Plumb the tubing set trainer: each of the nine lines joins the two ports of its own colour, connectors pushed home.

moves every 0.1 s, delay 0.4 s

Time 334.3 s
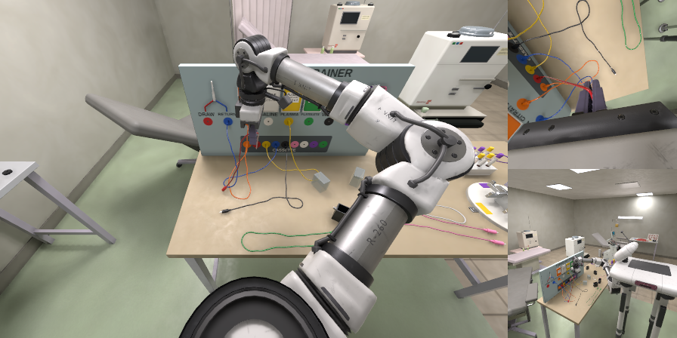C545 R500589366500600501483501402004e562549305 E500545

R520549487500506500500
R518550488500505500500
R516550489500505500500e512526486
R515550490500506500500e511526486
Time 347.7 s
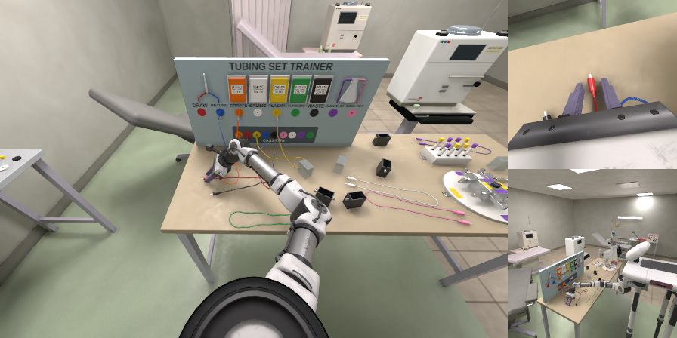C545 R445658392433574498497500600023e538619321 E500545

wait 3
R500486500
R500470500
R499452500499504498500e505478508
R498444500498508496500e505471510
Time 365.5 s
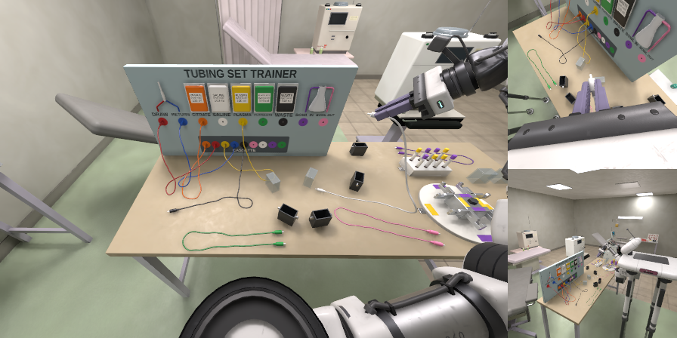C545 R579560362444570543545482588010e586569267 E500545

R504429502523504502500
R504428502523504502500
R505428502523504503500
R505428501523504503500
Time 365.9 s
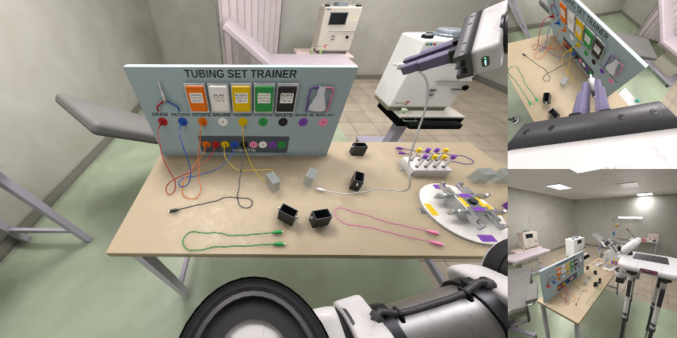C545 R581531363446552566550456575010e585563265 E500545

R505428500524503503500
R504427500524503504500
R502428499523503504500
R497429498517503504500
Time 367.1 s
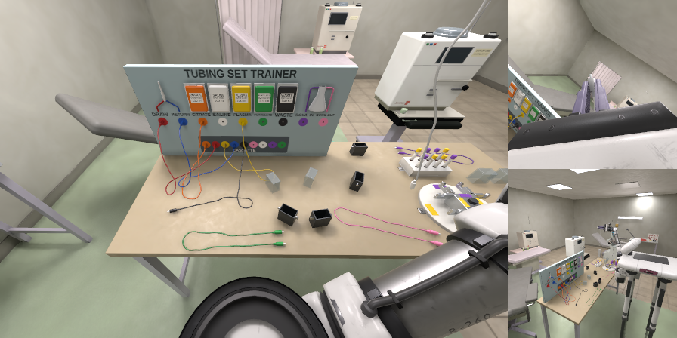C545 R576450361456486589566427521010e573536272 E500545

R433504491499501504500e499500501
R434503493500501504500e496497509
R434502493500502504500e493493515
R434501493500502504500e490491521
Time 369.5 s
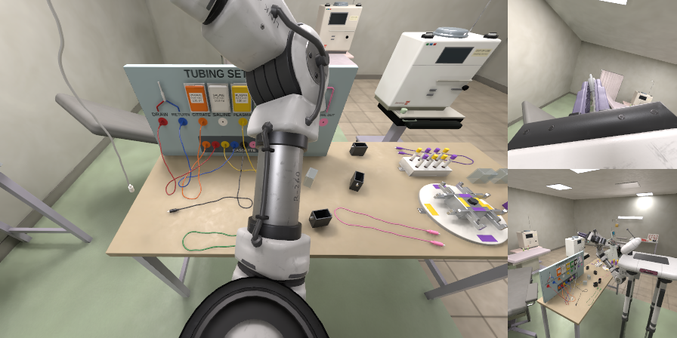C545 R428453343475473593588453510010e506524319 E500545

hold
hold
hold
hold
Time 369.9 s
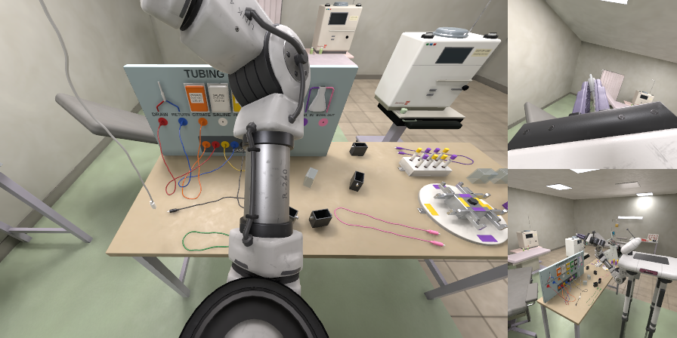C545 R424455343475473593588454510010e504524320 E500545

hold
hold
hold
hold
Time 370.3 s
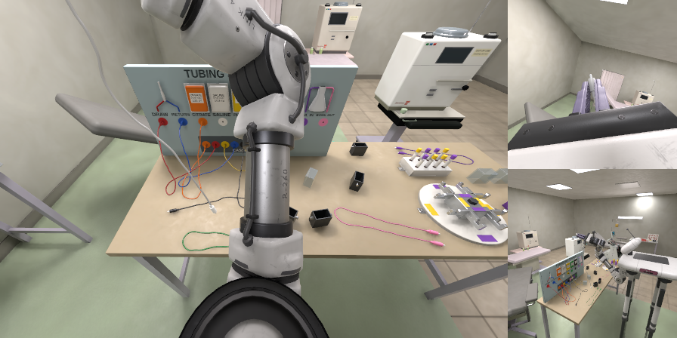C545 R424455343475473593588454510010e504524320 E500545

hold
hold
hold
hold
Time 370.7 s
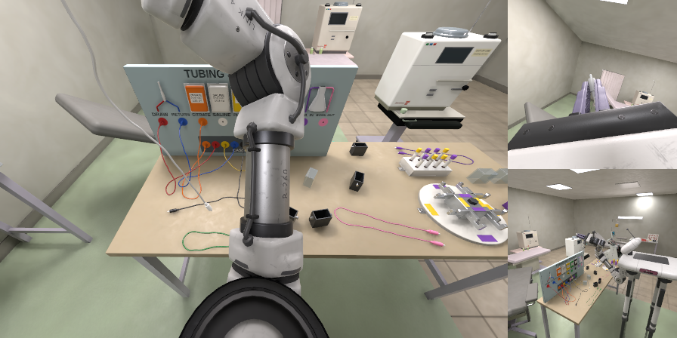C545 R424455343475473593588454510010e504524320 E500545

hold
hold
hold
hold
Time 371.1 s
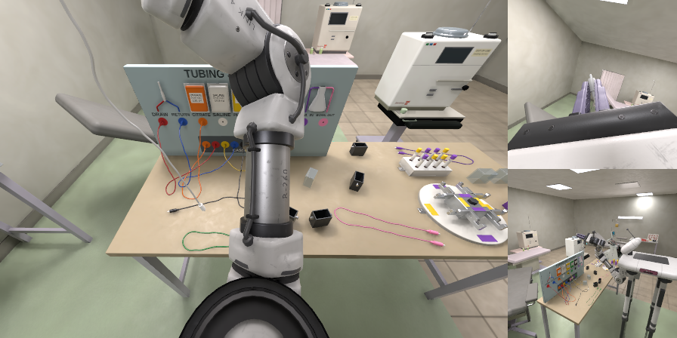C545 R424455343475473593588454510010e504524320 E500545

hold
hold
hold
hold
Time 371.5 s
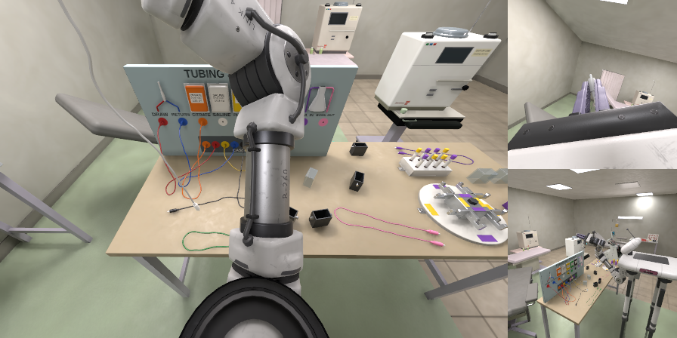C545 R424455343475473593588454510010e504524320 E500545

hold
hold
hold
hold
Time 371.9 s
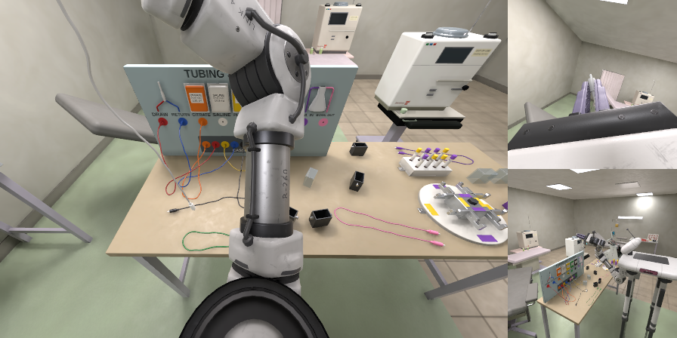C545 R424455343475473593588454510010e504524320 E500545

hold
hold
hold
hold
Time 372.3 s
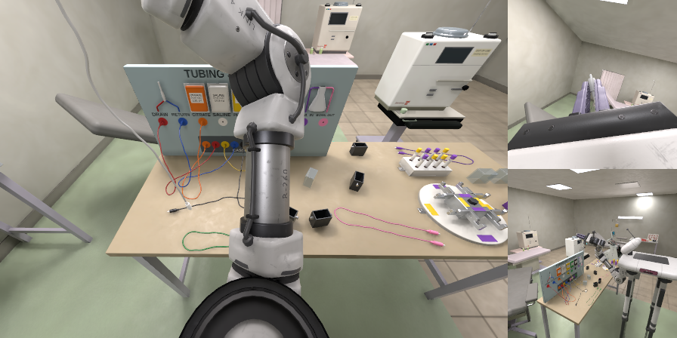C545 R424455343475473593588454510010e504524320 E500545

hold
hold
hold
hold
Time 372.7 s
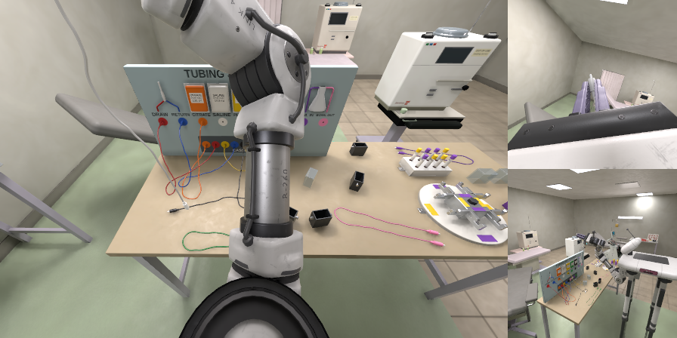C545 R424455343475473593588454510010e504524320 E500545

hold
hold
hold
hold
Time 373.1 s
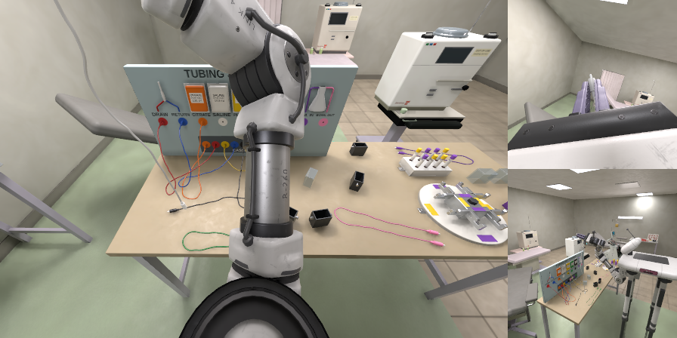C545 R424455343475473593588454510010e504524320 E500545

hold
hold
hold
hold
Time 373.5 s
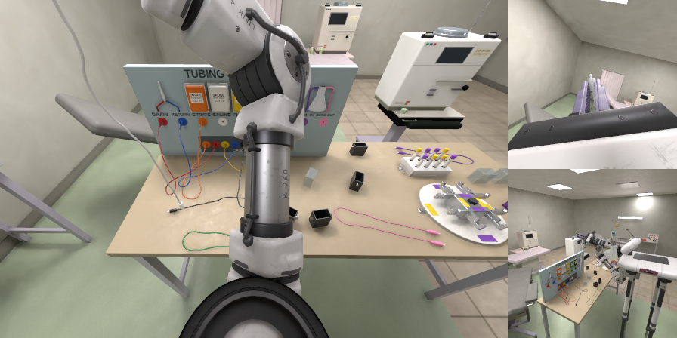C545 R424455343475473593588454510010e504524320 E500545

hold
hold
hold
hold
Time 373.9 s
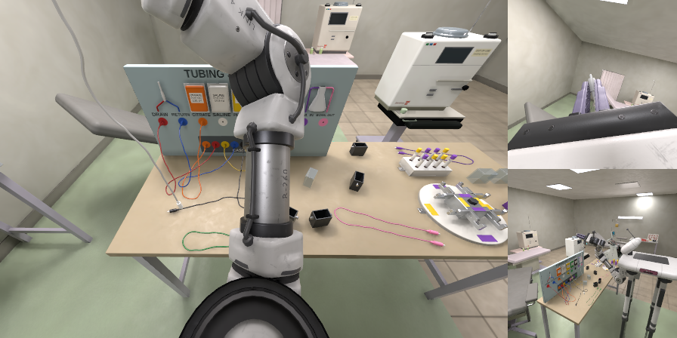C545 R424455343475473593588454510010e504524320 E500545

hold
hold
hold
hold
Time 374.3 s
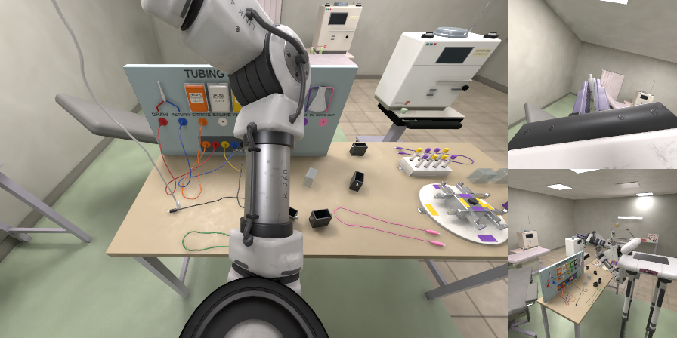C545 R424455343475473593588454510010e504524320 E500545

hold
hold
hold
hold
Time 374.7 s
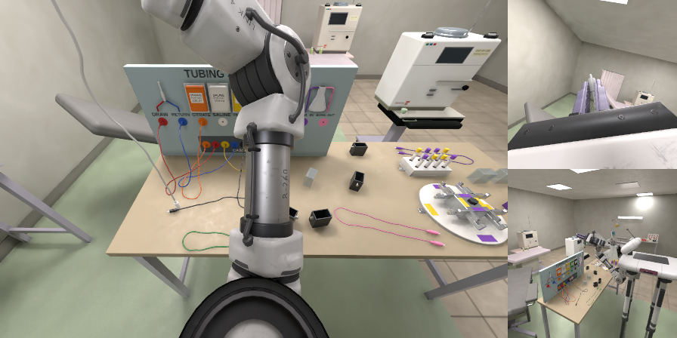C545 R424455343475473593588454510010e504524320 E500545

hold
hold
hold
hold
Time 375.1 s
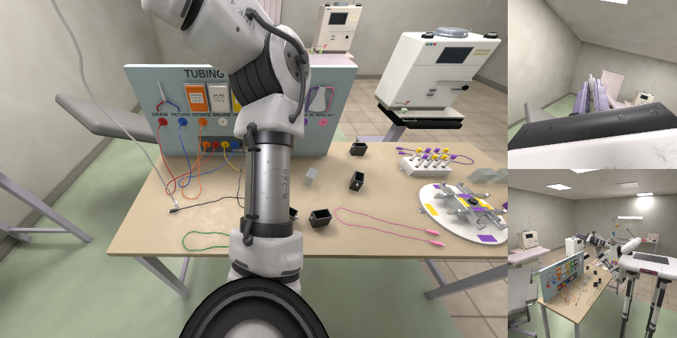C545 R424455343475473593588454510010e504524320 E500545

hold
hold
hold
hold
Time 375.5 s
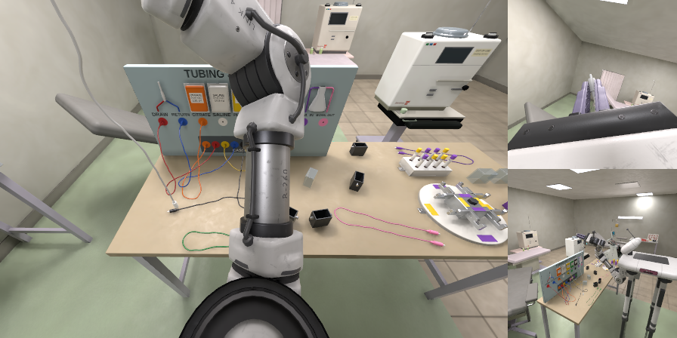C545 R424455343475473593588454510010e504524320 E500545

hold
hold
hold
hold
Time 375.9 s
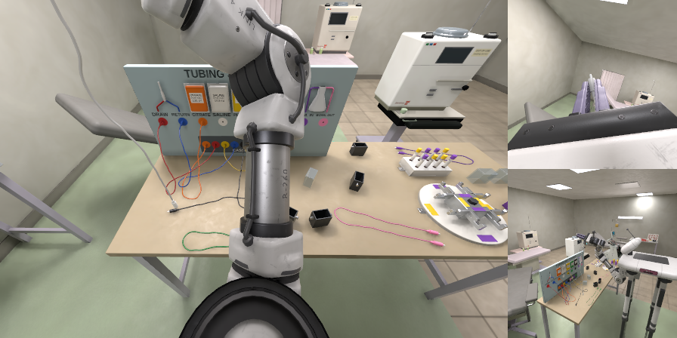C545 R424455343475473593588454510010e504524320 E500545

hold
hold
hold
hold
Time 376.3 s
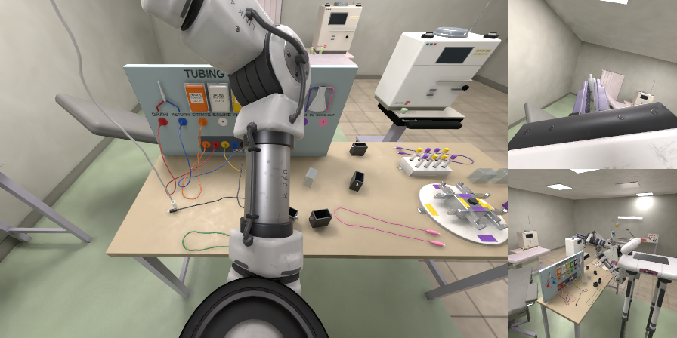C545 R424455343475473593588454510010e504524320 E500545

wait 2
R491511495
R482524490499500500500
R477542488494501500500e483507506
R480555491488501501500e479511509
R487565495482501502500e480517512
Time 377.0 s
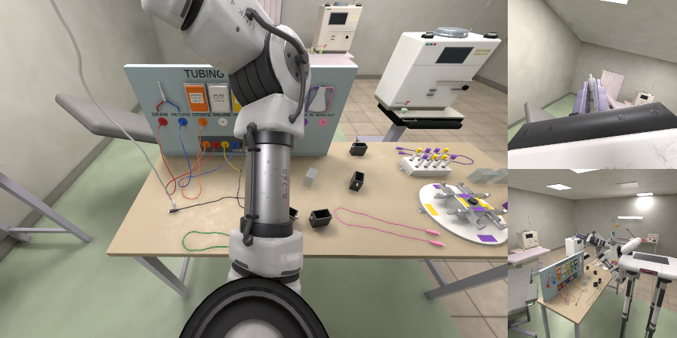C545 R424455343475473593588454510010e504524320 E500545

R496569499479501503500e484521514
R508570502477502503500e498520513
R519568505478503503500e523508505
R529564507479504503500e542500499
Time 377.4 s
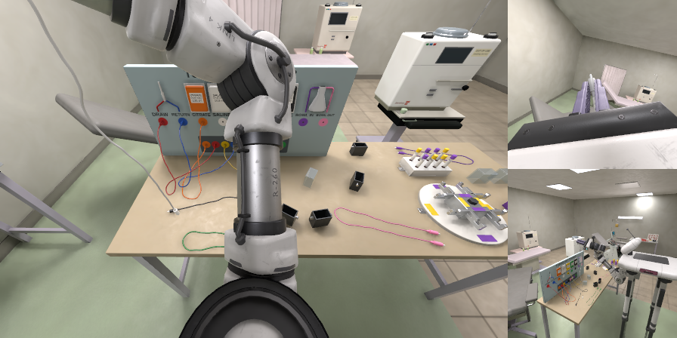C545 R415473339476482595589457514010e496528323 E500545

R535562508480504503500e547503498
R537560508480503503500e545512501
R538559509481503503500e544519502
R540556509482504503500e551514494
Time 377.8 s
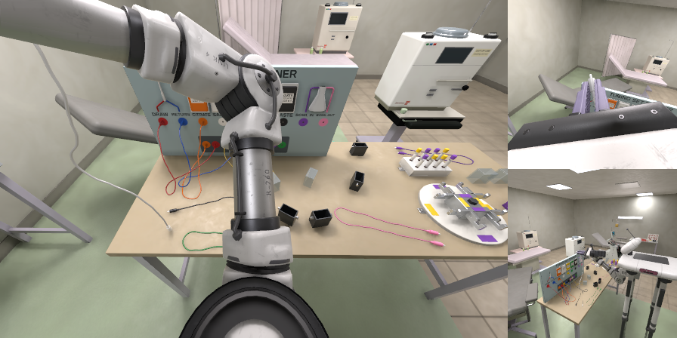C545 R418498339478507597591465523010e498533326 E500545

R540556508482504502500e559506483
R540556507482504502500e560505477
R541557507481504502500e554513479
R541557508482505502500e548522482
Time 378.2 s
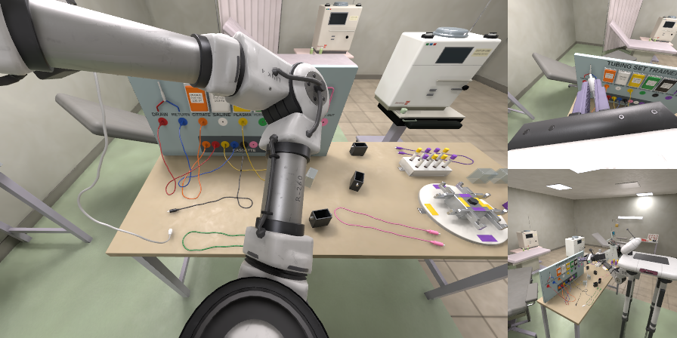C545 R432522342481531593593477527010e517537326 E500545

R540556509482505501500e545524481
R540555509482504501500e541530482
R540553510483504501500e541525476
R539553514486504501500e538527475
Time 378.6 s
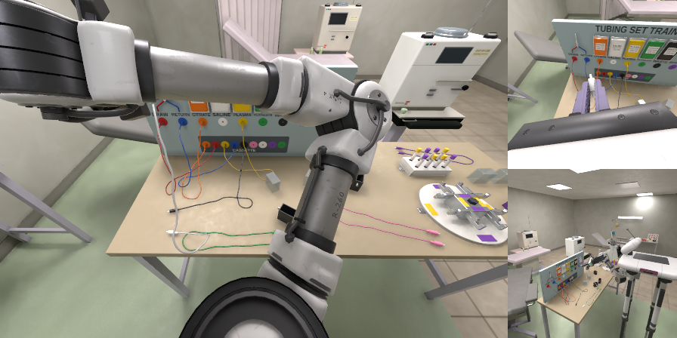C545 R451548345485555582596488526010e545544317 E500545

R538552518489505501500
R537551523493505501500
R536550526496505500500
R535548530499504500500
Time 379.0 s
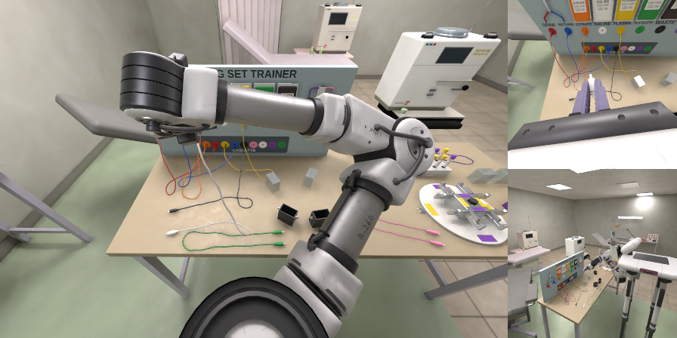C545 R467570349488572568597495522010e562555308 E500545

R534545533501504501500
R533544536502504501500
R532544537502505500500
R531543539502505500500
